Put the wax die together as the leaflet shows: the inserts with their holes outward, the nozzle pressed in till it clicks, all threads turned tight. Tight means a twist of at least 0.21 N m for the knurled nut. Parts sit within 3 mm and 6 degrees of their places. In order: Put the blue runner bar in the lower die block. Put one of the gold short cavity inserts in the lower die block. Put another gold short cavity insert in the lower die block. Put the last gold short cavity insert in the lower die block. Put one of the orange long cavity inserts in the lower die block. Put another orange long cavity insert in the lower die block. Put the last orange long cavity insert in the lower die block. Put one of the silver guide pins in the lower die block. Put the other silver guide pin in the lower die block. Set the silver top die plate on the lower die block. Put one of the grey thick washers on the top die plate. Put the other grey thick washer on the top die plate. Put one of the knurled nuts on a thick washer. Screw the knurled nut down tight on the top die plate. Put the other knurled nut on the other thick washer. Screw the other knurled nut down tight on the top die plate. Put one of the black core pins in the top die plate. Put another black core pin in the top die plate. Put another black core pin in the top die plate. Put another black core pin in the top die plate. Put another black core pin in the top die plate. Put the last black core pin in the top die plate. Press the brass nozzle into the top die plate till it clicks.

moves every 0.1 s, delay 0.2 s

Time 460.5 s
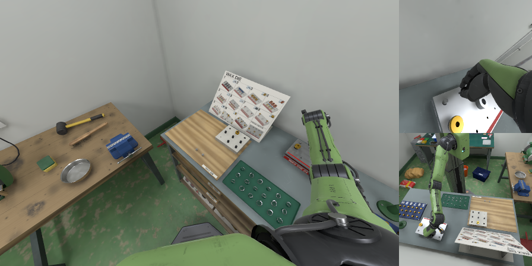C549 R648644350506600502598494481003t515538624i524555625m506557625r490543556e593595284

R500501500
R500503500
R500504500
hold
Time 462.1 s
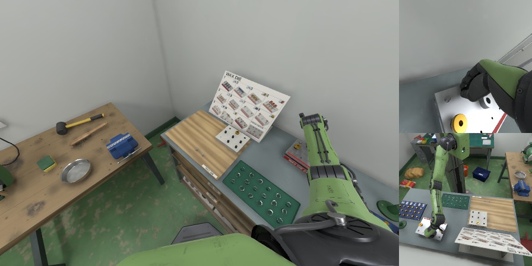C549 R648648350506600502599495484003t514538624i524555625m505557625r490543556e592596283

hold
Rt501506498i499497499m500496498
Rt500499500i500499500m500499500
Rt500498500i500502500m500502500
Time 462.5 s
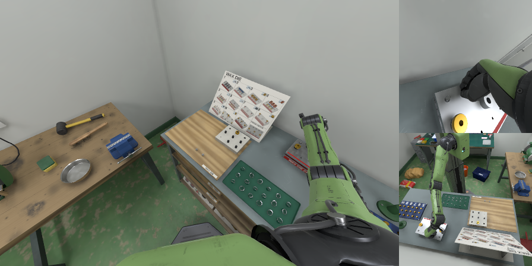C549 R648648350506600502599495484003t514538624i524555625m505557625r490543556e592596283

Rt500498500i500503500m500503500
Rt500497500i500504500m500504500
Rt500494500i500507500m500506500r500499502
Rt501494500i500506500r500499505
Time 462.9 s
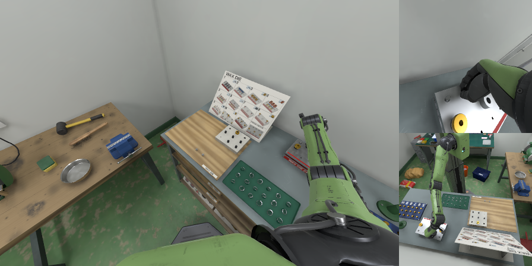C549 R648648350506600502599495484008t514535624i524557625m505560625r490543556e592596283

Rt501494500m501502500r500499506
Rt501496500r500499506
Rr500499505
Rt501498501r500499504
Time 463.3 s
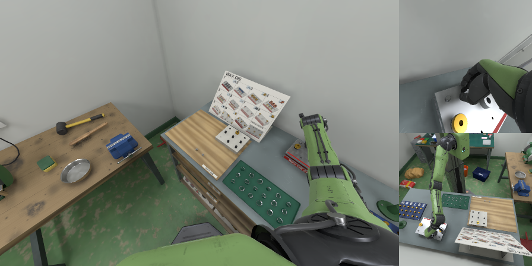C549 R648648350506600502599495484019t515529624i524564625m506564625r490541561e592596283

hold
hold
R500492500500500499500
R498484501499500499500t501500500
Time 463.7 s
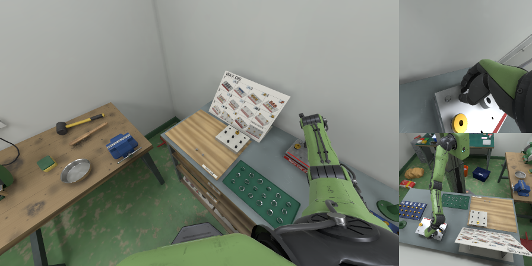C549 R648648350506600502599495484021t515528624i524564625m506564625r490540566e592596284

R488480504498497499500t500501500
R475482507497493500500t500502500
R460489510495487501500t499502500
R451495511494483502500
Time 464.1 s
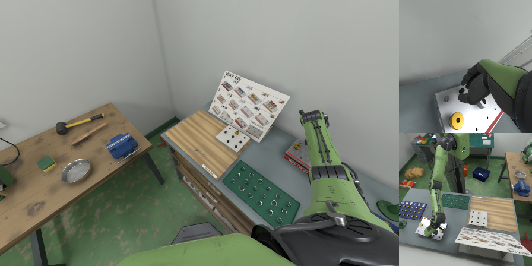C549 R643642351507600500599493489020t516528625i524564625m506564625r490540566e592596282

R447500510494482503500
R448500508495482503500
R449500506496481502500
R450499505497480502500
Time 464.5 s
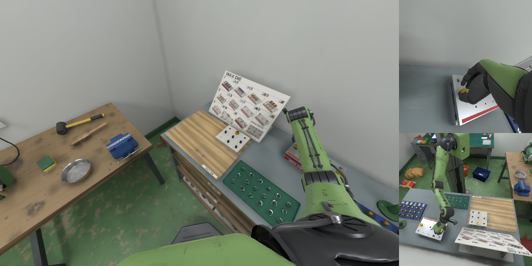C549 R623640355504600494599496513019t515530625i524564625m506564625r490540566e588602280

R451500505498481502500
R450500506498481503500
R450500507499481503500
R449498507500480503500
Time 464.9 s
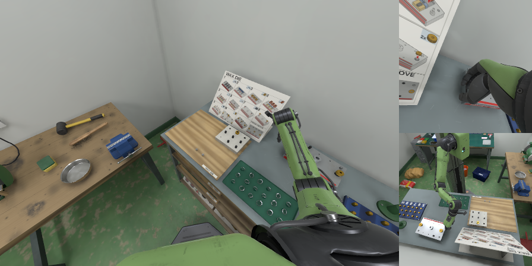C549 R603640357504600492592500540019t515530625i524564625m506564625r490540566e583609278

R448498507501480504500
R447498507502481504500
R447497507503481504500
R447497507503481504500
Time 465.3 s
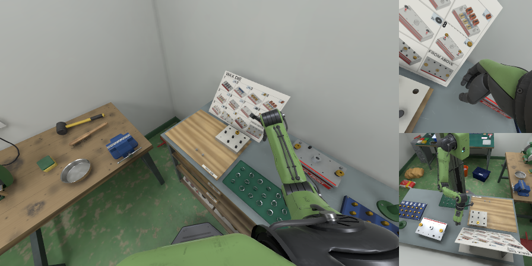C549 R582639360501600493577503564019t515530625i524564625m506564625r490540566e575615277

R448497507503481504500
R449499507503481504500
R451502505503481503500
R454505505503481502500
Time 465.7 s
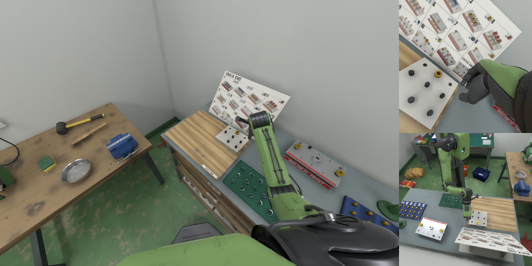C549 R562638363498600498557503582019t515530625i524564625m506564625r490540566e564620277

R460510503502481500500
R465515503502482499500
R473518501501485498500
R479518500500487498500
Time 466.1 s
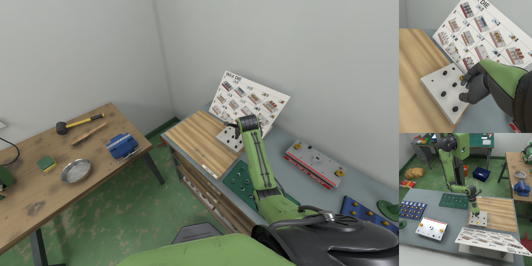C549 R545642364497600500533501594019t515530625i524564625m506564625r490540566e553624275

R486514500500491498500
R491511500500494499500
R495506500500497499500
hold
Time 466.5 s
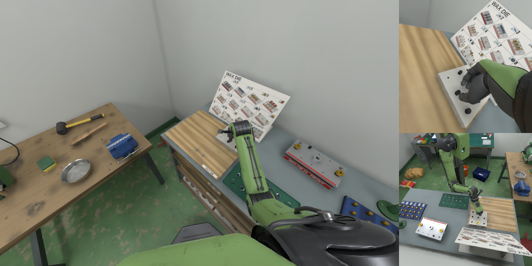C549 R539648365500600500519500598019t515530625i524564625m506564625r490540566e549626273

hold
hold
R500505500500500500500t500499500i500501500m500501500
R500510500
R500512499500499500500
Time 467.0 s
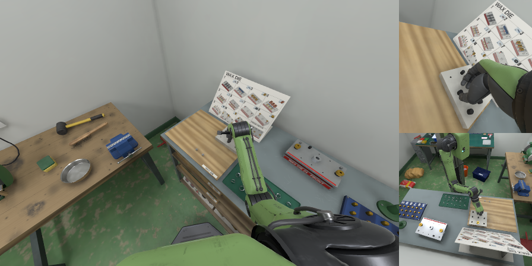C549 R539649365500600500518500598019t515530625i524564625m506564625r490540566e548626273

R499509500m500501500
R499505500
R500502500
hold
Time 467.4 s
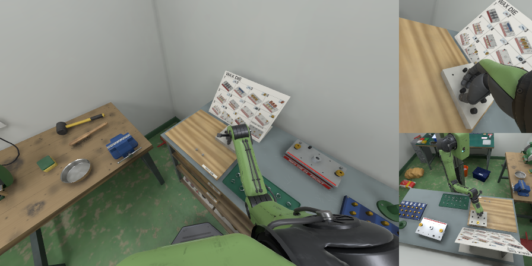C549 R539653365500600500517500599021t515529625i524565625m506565625r490540566e548627272

hold
Rt500505500i500496500m500496500
Rt500506500i500495500m500495500
Rt500506500i500495500m500495500
Rt500505500i500495500m500495500
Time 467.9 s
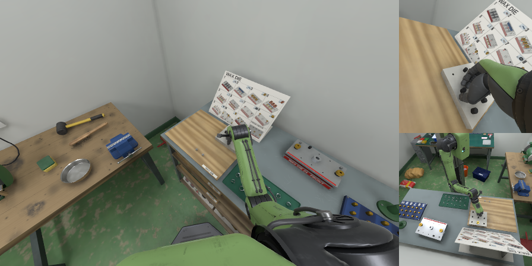C549 R539653364500600500517500599015t515532625i524562625m506562625r490540566e548627271

Rt500505500i500495500m500495500
Rt500505500i500495500m500495500
Rt500502500i500498500m500499500
Rt501507497i499497498m500498498
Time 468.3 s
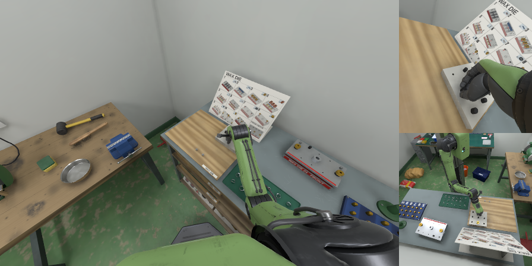C549 R539653364500600500517500599006t515536625i524557626m507558626r490540566e548627271

Rt501513495i498495498m499495497r500500497
Rt502516494i498493497m499493497
Rr500500497
Rr500500497
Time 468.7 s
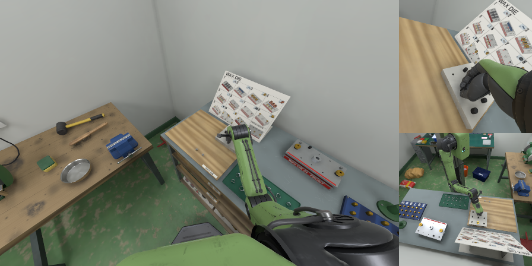C549 R539653364500600500517500599004t515538624i524557626m506557625r490540563e548627271

Rm500494497
Rr500500497
hold
R500498500t501514495r500501497
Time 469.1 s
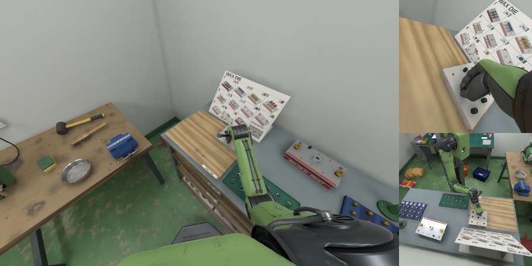C549 R539653364500600500517500599004t515538624i524557625m506557625r490540560e548627271

R500491500500501500500
R500481500
R501470501500502500500r500501498
R504464503500504500500
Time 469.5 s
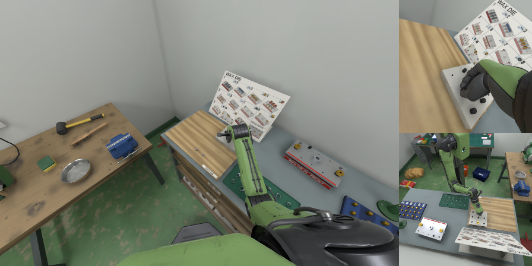C549 R539649364500600500518500598004t515538624i524557625m506557625r490541558e548626272

R516467507500508500500
R528476512500512500500
R533487514500513500500
R530496513500512500500
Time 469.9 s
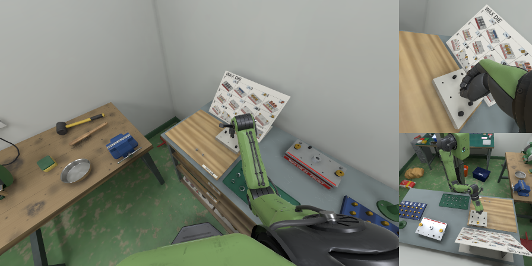C549 R545637367500600500528500596004t515538624i524557625m506557625r490542556e552622279

R524500510499509500500
R517500507500506499500
R509500503
hold
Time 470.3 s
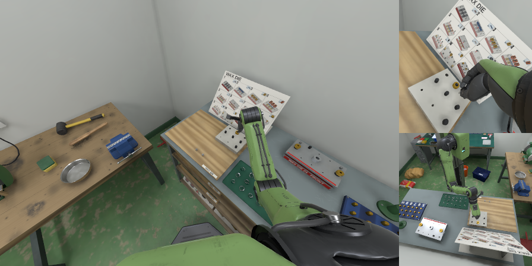C549 R554636371500600500541500591004t515538624i524557625m506557625r490542556e557619283

R501500500
hold
B500500499
B500500490
B500500473
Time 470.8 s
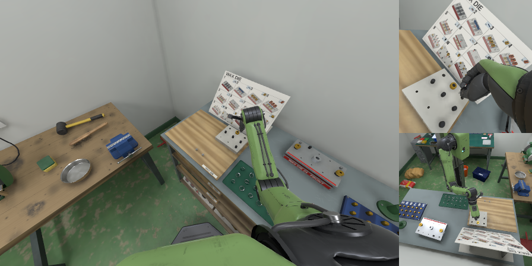C549 R556636372501600500541500591004t515538624i524557625m506557625r490542556e558619283

R501500499500501500500 B500500454
B500500440
R501500499 B500500435
B500500438
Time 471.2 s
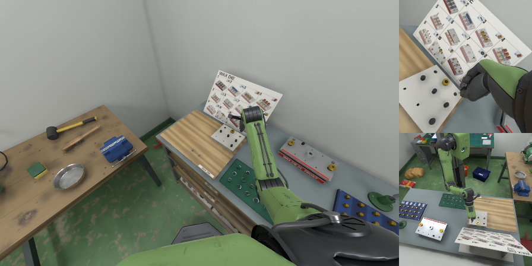C549 R556636371501600500542500591004t515538624i524557625m506557625r490542556e560619281

B500500450
B500500467
B500500486
R498500501
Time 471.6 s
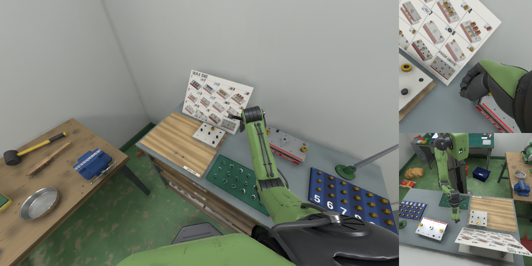C549 R556636372500600500542500591004t515538624i524557625m506557625r490542556e558619283

hold
hold
hold
R501500500500500500500
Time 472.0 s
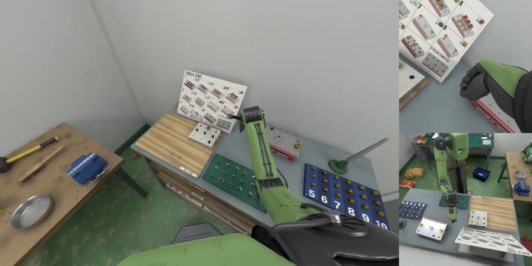C549 R555636372500600500541500591004t515538624i524557625m506557625r490542556e558619283

R500500500
hold
hold
hold
R509500501500503500500
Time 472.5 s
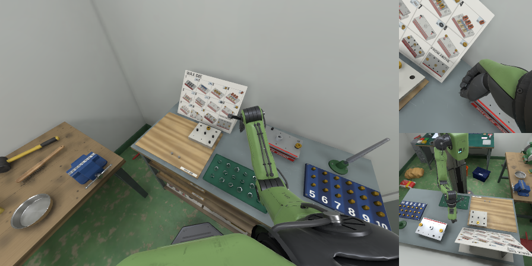C549 R555636372500600500541500591004t515538624i524557625m506557625r490542556e558619283

R519500503499507499500t500513495i499492497r500501500
R529500504499510499500
R536500505499513499500
R543500505499515499500
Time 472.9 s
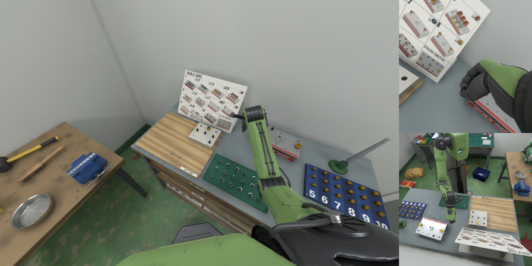C549 R562636373501600499549500587003t514538624i524556625m506557625r490543556e561617284

R549499505500517499500
R552499505500517499500
R553499504501517499500
R553499503501516499500
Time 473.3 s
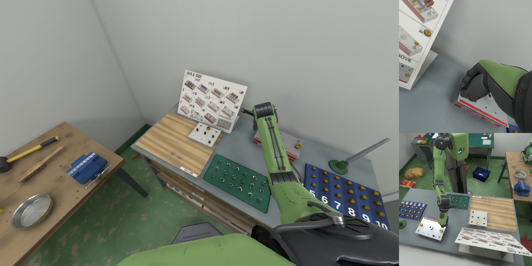C549 R581636375501600498567500574003t514538624i524555625m506557625r490543556e570611287

R553499503501515499500
R551499503502514499500
R549499502503513499500
R542499501503511499500t502512496m500493497
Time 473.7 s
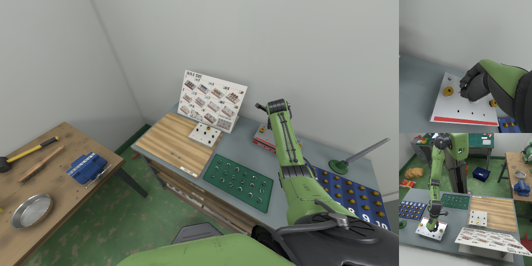C549 R602636376502600499582499558003t514538624i524555625m506557625r490543556e577604290

R536498500503509499500
R526498500502506499500
R518498499502504499500
R509499499
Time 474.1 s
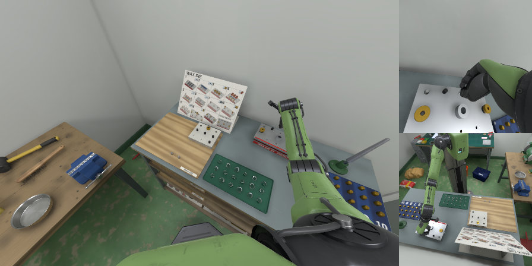C549 R617635377503600502589496546003t515538624i525556625m506557625r490543556e581599291

hold
R500500499
hold
hold
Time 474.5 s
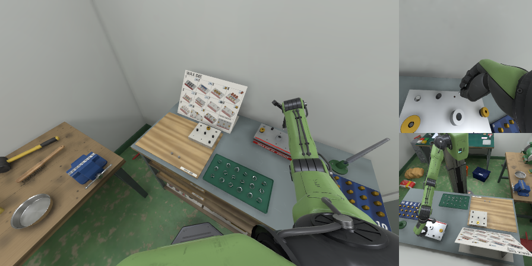C549 R619635377504600503589495545003t515538624i525556625m506557625r490543556e582599291

hold
R500509500500498499500
R500518499500496499500
R499519499
R499512500500498500500
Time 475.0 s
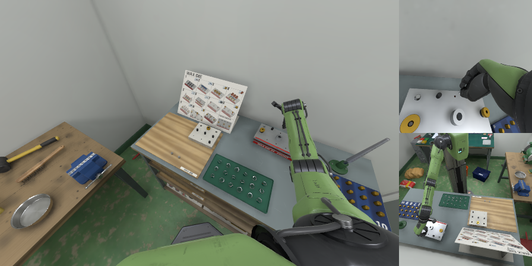C549 R619639376505600503588494547003t515538624i525556625m506557625r490543556e582600290

R499506500
hold
R500500500
hold
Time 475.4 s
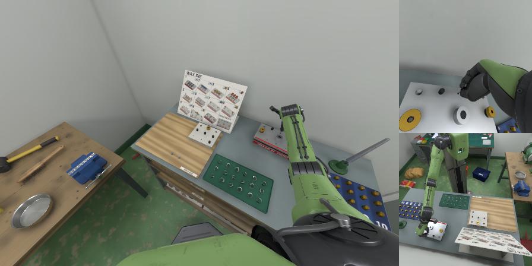C549 R619642376505600503587494549003t515538624i525556625m506557625r490543556e582601289

hold
R500501500501501500500
R500501500501502501500
hold
R500500500
R500502500
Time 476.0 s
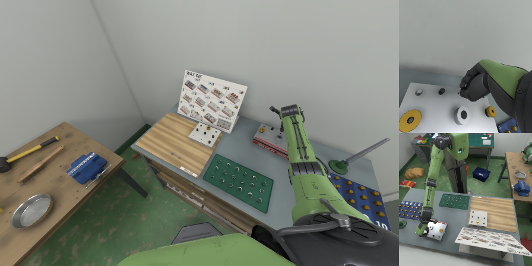C549 R619642376504600504588494547003t515538624i525556625m506557625r490543556e582601289

R500502500
R500502500
R500502500
hold
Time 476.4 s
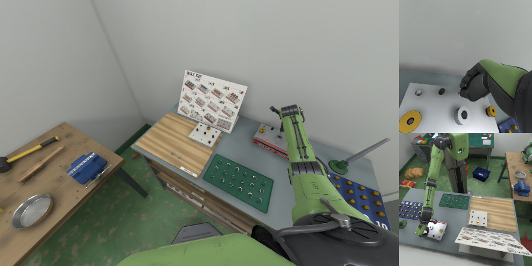C549 R619643376504600504588495547003t515538624i525556625m506557625r490543556e581601289

hold
hold
R499501500
R500503500500499500500
R500504500
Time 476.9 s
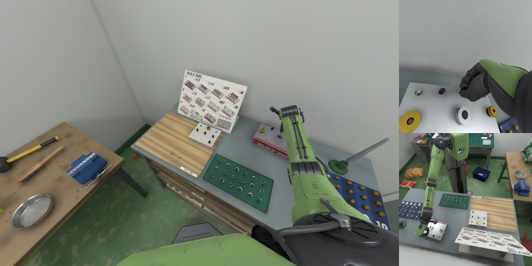C549 R620644376504600504588495547003t515538624i525556625m506557625r490543556e581601289

hold
R500502500
R500503500
R500504500
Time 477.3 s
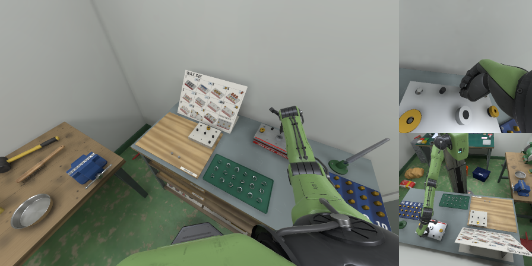C549 R620645376504600504588495548003t515538624i525556625m506557625r490543556e581601289

hold
R499502500
R499503500500499500500
R499505500
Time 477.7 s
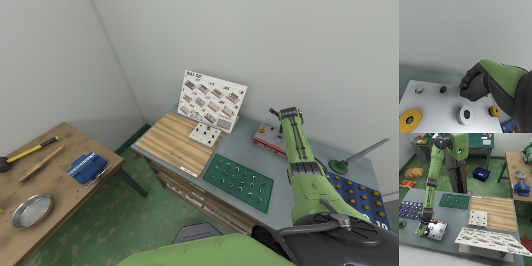C549 R620646376504600504588495548003t515538624i525555625m506557625r490543556e581601289

R500505500500499500500
R500504500
hold
hold
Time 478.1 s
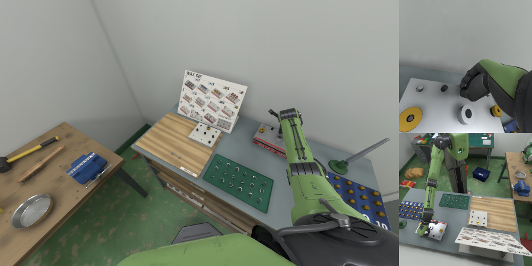C549 R619648376504600504587495549003t515538624i525556625m506557625r490543556e581602289

Rt502509497i498495498m500494497
Rt501503499i499498499m500498499
Rt500499500i500501500m500501500
Rt500498500i500502500m500503500
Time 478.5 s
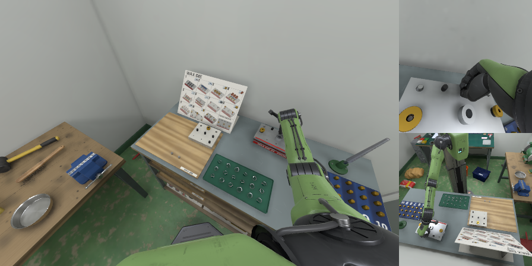C549 R620648377504600504587495549004t515538624i524556625m507557625r490543556e581602289

Rt500497500i500503500m500504500
Rt500496500i500504500m500504500
Rt500493500i500506500m500506500r500498504
Rt500493500m500503500r500499505
